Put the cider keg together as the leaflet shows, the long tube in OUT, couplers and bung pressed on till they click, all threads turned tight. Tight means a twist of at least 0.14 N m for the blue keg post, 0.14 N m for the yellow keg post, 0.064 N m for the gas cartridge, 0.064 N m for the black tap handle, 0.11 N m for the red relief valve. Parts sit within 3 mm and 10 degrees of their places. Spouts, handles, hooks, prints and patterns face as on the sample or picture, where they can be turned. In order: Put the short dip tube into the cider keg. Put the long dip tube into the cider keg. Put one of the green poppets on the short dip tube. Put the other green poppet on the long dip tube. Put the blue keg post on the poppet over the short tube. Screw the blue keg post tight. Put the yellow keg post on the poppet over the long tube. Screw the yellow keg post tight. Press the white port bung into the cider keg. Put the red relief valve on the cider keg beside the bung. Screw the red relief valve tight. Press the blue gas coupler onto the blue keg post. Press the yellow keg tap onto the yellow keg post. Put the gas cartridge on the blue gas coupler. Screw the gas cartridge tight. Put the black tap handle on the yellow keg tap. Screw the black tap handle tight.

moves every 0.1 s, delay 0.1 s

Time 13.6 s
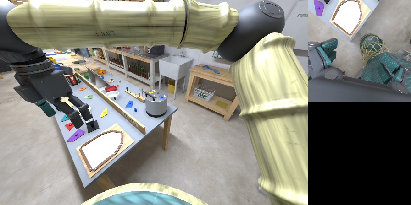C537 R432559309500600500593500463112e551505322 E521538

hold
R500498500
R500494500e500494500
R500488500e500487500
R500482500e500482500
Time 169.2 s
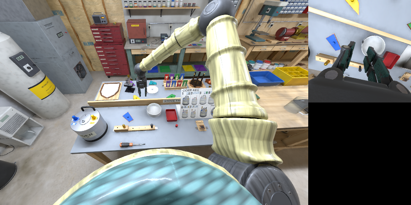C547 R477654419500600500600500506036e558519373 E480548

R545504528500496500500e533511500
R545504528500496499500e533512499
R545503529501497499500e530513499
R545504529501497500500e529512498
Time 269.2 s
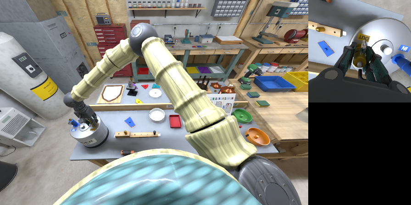C547 R390659347500600500400500502027e489534364 E480548

hold
hold
R500499500500500500517
hold
hold
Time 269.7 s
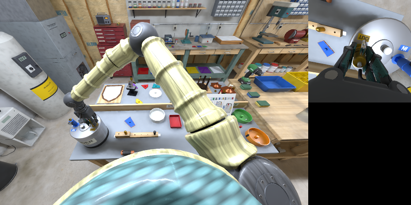C547 R390659347501600500400501502028e489534364 E480548

hold
R500500500
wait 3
R500487500
R500473500e509485499
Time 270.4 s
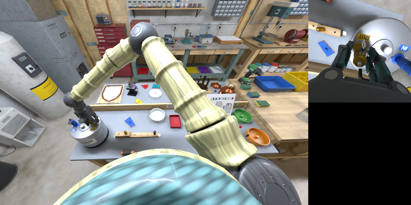C547 R390658347500600500400500502044e489534364 E480548

R501460499e513479498
R505456498500500500497e516476498
R520465499e525475501
R535481498e532479505
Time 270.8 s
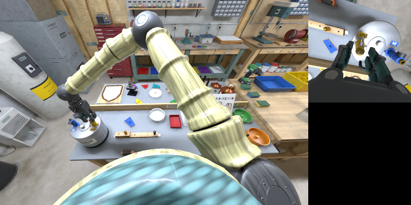C547 R392641347500600500400500502042e498522363 E480548

R544503498500499500500e532488508
R544519498e527496509
R540530497e520504509
R536535498e514508509
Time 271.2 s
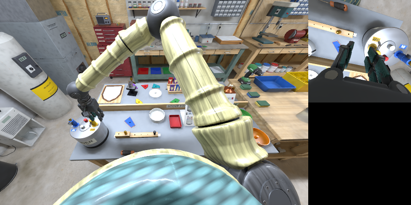C547 R408642346499600500400499502041e507519366 E480548

R533537498e509510508
R532539498e507512508
R531540498500499500500e506514508
R530539498e503515507
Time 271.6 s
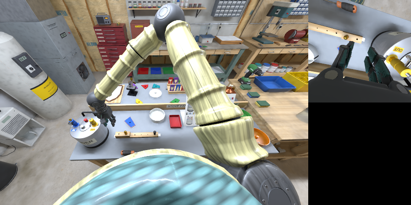C547 R425661345500600500400500501041e513524370 E480548

R529538498e502515507
R526534498e502514506
R521527498e501512505
R515518499500499499500e501509504
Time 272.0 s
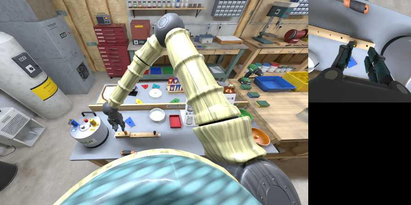C547 R436675344499600500400499501041e514529373 E480548

R507509500
hold
hold
hold
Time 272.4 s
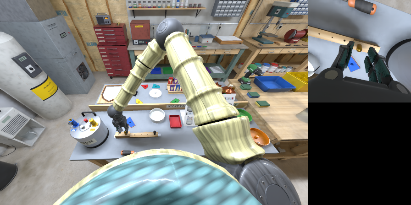C547 R441681344500600500400500500041e514532374 E480548

R500511503
R499524507
R499531506e492524505
R499532503e490525504
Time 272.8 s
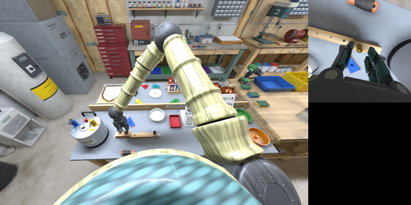C547 R440686346500600500400500500041e512536375 E480548

R500527500e491521503
R500520500500500501473
R500512500
R500506500
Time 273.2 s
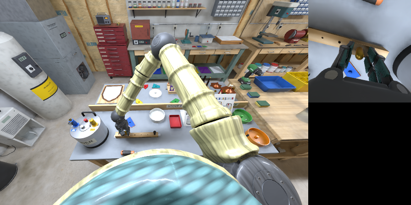C547 R440697346500600500400500500035e509545376 E480548

hold
hold
R500488500501500500495
R500473500500499500500e508479497
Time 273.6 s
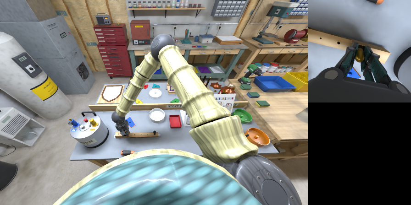C547 R440698346500600500400500500018e509546376 E480548

R499458499500497500500e515470496
R498451499500496500500e518467495
R490449499500495499500e513469493
R481452499500494499500e507474492
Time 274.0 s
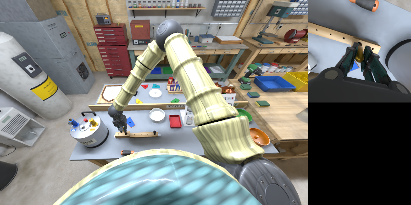C547 R439679346500600500400500495018e514533374 E480548

R474455498500492500500e502480492
R470457498500491500500e498484493
R469458499500491500500e496486493
R469459498499491500500e495488493
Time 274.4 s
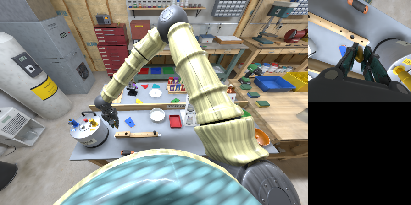C547 R428660346500600501401500483018e516524371 E480548

R468458498500491500500e494489493
R468458498500491500500e493490493
R467460498500491500500e491492493
R465462498500491500500e487494493
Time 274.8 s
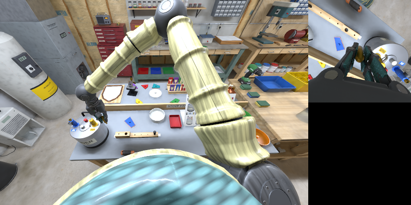C547 R412639345500600500405500468018e512518367 E480548

R461466498500490500500e481497492
R457472499500490500500e476501491
R453483498500490500500e468509491
R450492498501491501500e463515491
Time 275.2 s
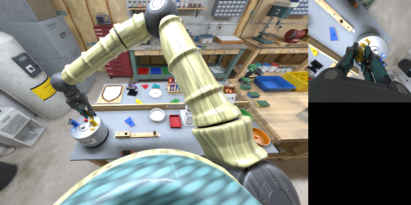C547 R396627345501600500411501455018e504517364 E480548

R448499497501491501500
R448502497500491501500
R450504497500492501500
R455506498501492501500e464523487
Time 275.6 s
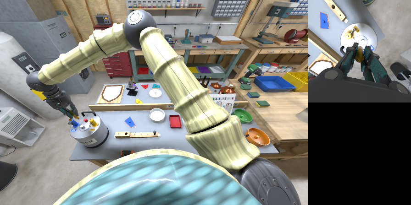C547 R373626343501600499418500443018e487525359 E480548

R467508499501494501500
R478509500501495501500
R489505500
hold
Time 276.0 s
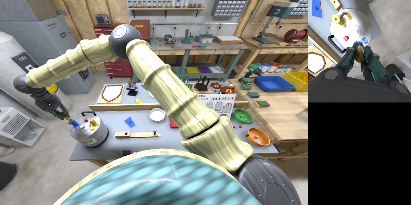C548 R360630343500600500423500436018e474533354 E480548

R501500500
hold
hold
hold
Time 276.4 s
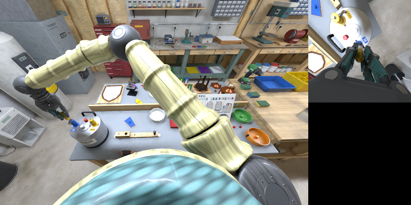C547 R360630343500600500423500436018e473534354 E480548

R496501504
R492502508
R492503508
R494503506
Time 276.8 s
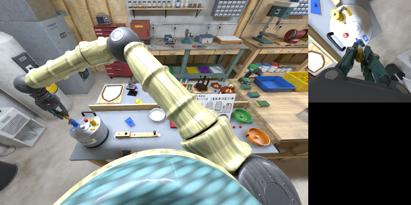C547 R357630345500600500423500436018e472535353 E480548

R497503503
R500503501
R500502500
R500501500
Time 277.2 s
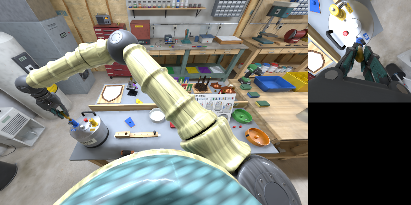C547 R356632347500600500423500436018e471537353 E480548

hold
hold
R500500499500494500500
R500502499500488500500
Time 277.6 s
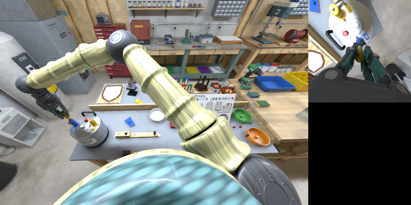C547 R356632346500600500424500435018e471537353 E480548

R500502500500485500500e501508504
R500502500500484500500
R501503500500490500500
R501503500
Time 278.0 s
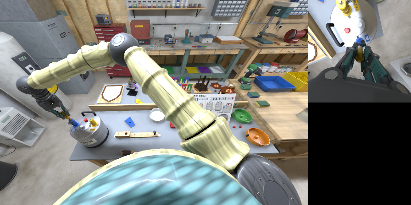C548 R356634346500600500440500420018e471540354 E480548

R500502499
hold
hold
R500501500499522500500
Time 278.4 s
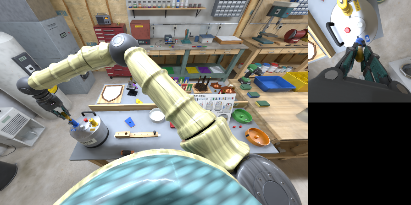C547 R356634346500600501441500420018e471540354 E480548

R500501500499545500500e496491494
R500501499500553500500
R500501499500553500500
R500501500500553500500e494485489
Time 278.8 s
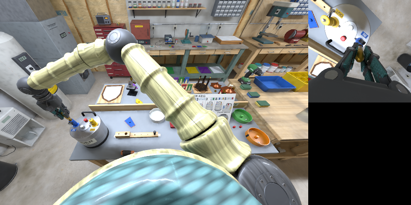C547 R356634346500600500404500471018e470536352 E480548

R500501500500554500500
R500501500500554500500
R500501499500553500500e493484485
R500501499500553500500
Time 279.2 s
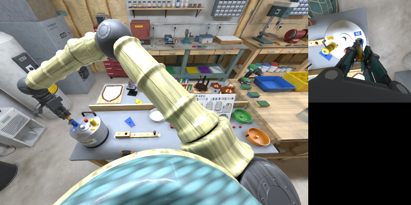C547 R356634346500600500414500550018e467529346 E480548

R500501500500552500500
R501501499500549500500e494489488
R500501499500546500500e498498497
R500501500500545500500e499500499
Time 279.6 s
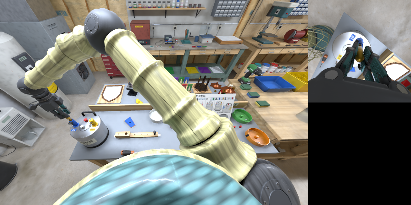C547 R356634347500600500474500596018e464522340 E480548

R501501500500544500500e499500499
R501501499500544500500e501502502
R500501499500544500500e499500499
R500501499499544500500e500501500
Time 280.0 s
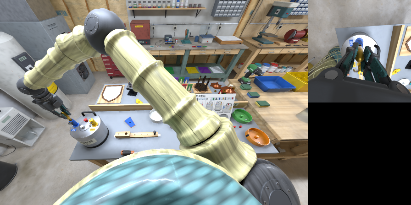C547 R356634346500600500548500588018e464522339 E480548

R500501499500544500500e500501500
R500501499500544500500e501502502
R500501499499544501500e499500500
R500501499499544501500e501500501
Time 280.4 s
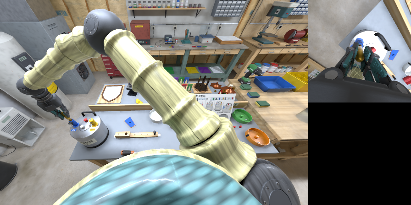C547 R356634347501600500589499546018e464523340 E480548

R500501499500544500500e502503503
R500501499500544500500e501501501
R500501499500544501500e501499500
R500501499500544501500e500499500
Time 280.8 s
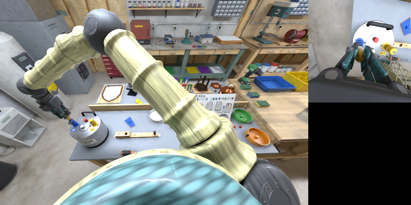C547 R356634346500600500596500472018e464522339 E480548

R500501499500544501500e501502503
R500501499500539500511e500501500
R500501499499525500500
R500501499500505501500
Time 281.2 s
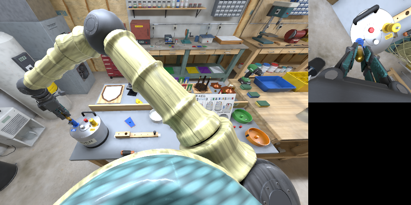C548 R356634346501600500569500428027e464522339 E480548

R500499500500478501500
R500499500500457500500e507514515
R500500501500450500500
R500501501500449500500e508517517
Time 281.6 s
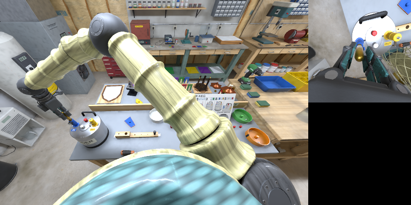C547 R356634346500600500592500461030e465525342 E480548

R500500500501448500500
R500500499501448500500e506517514
R501500500500449499500
R500500500500449499500e505517511
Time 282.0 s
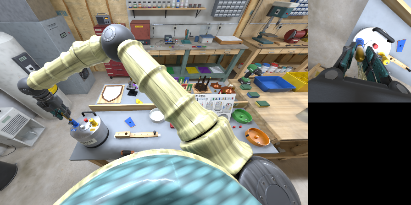C547 R356634346500600500593500537030e468532349 E480548

R500500500500448500500
R500500500500449500500e504515509
R500500500501449500500e504516509
R500500499501449500500
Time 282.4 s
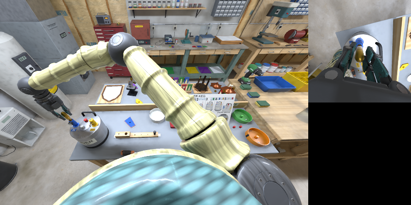C547 R356634346500600500539500592030e471539354 E480548

R500500500500448500500e503513507
R500500500500448499500e503514506
R500500500500449500500e503514506
R500500500500449500500e504513506
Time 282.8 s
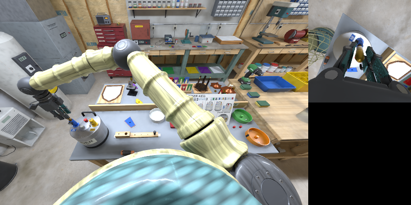C547 R356634346500600500461500592030e472545357 E480548

R500500499501449500500
R500500499501449500500e501511504
R500500499500449500500
R500501500500449499500e503513504
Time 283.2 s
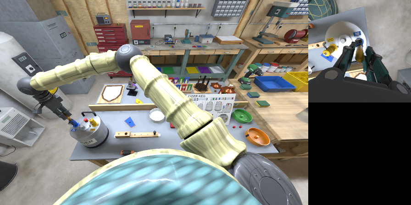C547 R356634346500600500407500538030e473550359 E480548

R501500501501449500500
R501501500500448500500e501509503
R500499499500449500500e502509503
R500500500501449500500e500508502
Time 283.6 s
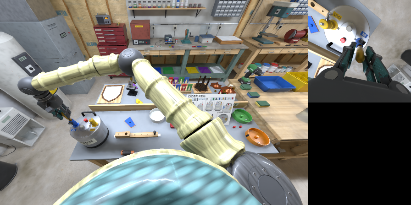C547 R356634346500600500408500461030e474555360 E480548

R500500500501449500500e500508502
R500500499500454499485
R500500500500471500500
R500500500500487500500e501504501
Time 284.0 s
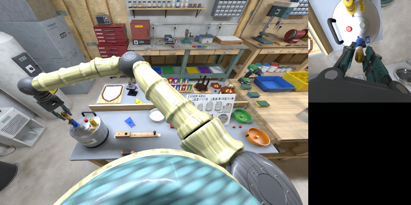C547 R356635346500600500455500411022e474558361 E480548

hold
hold
R500500500500500500496
hold
hold
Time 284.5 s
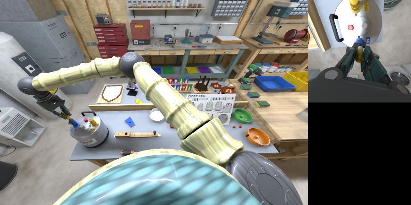C547 R356634346500600500462500408018e474559361 E480548

hold
R500500500500522500500
R500500500500544500500e499493498
R501500499500552500500e500494499
R501500500500552500500
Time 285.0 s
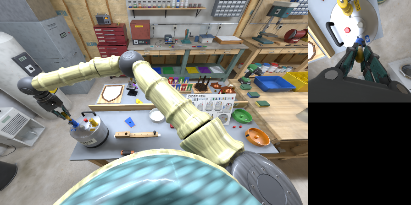C547 R356634346500600500427500432018e474556361 E480548

R500500500500551500500e498492497
R500500500500551500500
R500500500500552501500e499492498
R500500500500551500500
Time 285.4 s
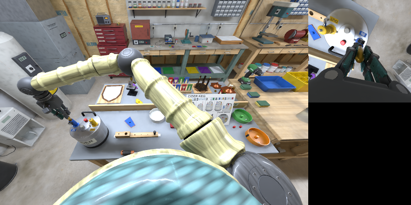C547 R356634346500600500400500495018e473553360 E480548

R501500500500552500500e499490497
R501500500500552500500
R500500500500551500500e499490496
R500500499500551500500
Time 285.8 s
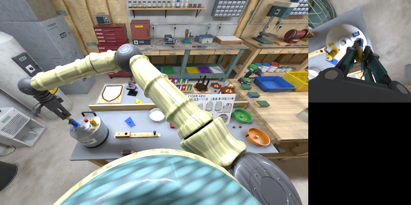C547 R356635346500600500426500567018e473549358 E480548

R500500499500551500500e498489495
R500500500500551500500
R501500500500552500500e496486493
R501500500500552500500e498487494
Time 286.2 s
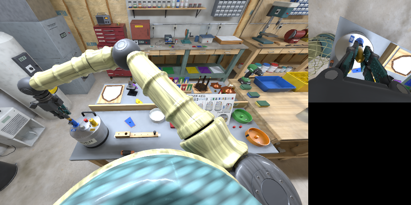C547 R356635346500600500505500600018e471542355 E480548

R500500500500552500500
R500500499500551500500e496485491
R501500499500551500500
R500500499500551500500e496485490
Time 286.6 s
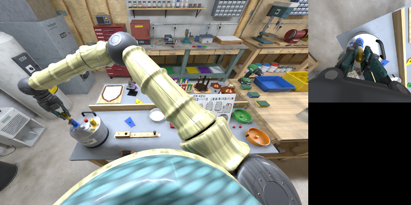C547 R356635346500600500568500574018e470538353 E480548

R500500499500552500500
R500500500500552500500e495485488
R500500499500552500500
R500500499500551500500e494484486
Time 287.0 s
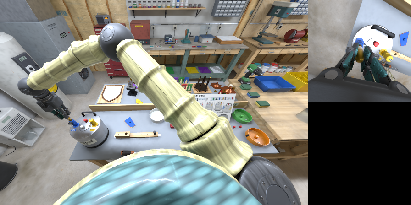C547 R356635347500600500600500494018e467529346 E480548

R501500499500551500500
R500500499500548500512e493486485
R500500499500533500500
R500500500500512500500
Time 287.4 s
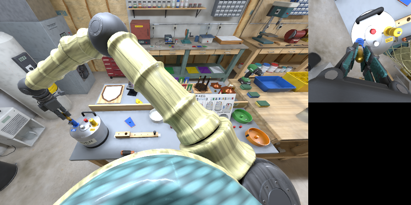C547 R356635346500600500574500433018e464524341 E480548

R501499501500483500500
R501499500500459500500e507512514
R501500500501450500500e508516517
R500500501501449500500
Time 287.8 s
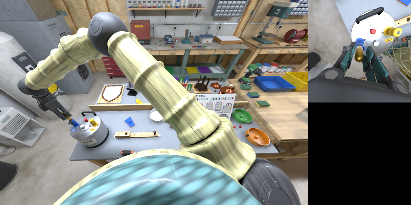C547 R356634346500600500586500448030e466525343 E480548

R499500500500449499500e506518514
R499500500500448499500
R500501500500448500500e505517512
R501500500500449500500e507516512
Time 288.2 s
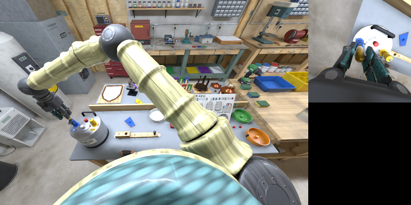C547 R356635346500600500597500525030e468533349 E480548

R501500500501449500500e505516511
R500500500501449500500
R499500499500449500500e502514507
R500500499500448499500e504516508
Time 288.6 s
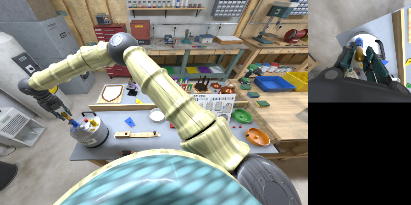C548 R356635346500600500551500586030e471539354 E480548

R500500500500449500500
R500500501500449500500e503513506
R500500500501449500500
R500500499501449500500e502512505
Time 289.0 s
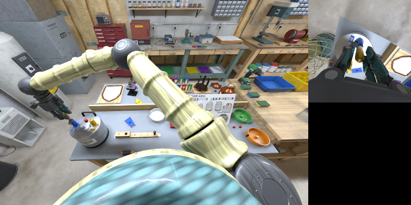C547 R356635347500600500475500597030e472546357 E480548

R500500499500449500500
R501500500500448499500e501512504
R500500500501448500500
R500500500500449500500e502511504
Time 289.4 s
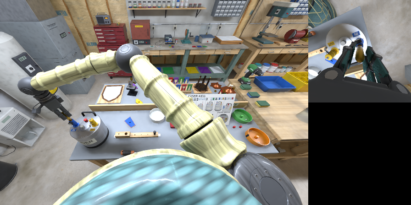C547 R356635346500600500414500550030e473551359 E480548

R500499499500449500500e502512504
R500501500501448500500e501511503
R500500500501448500500
R501499500500449499500e501508502
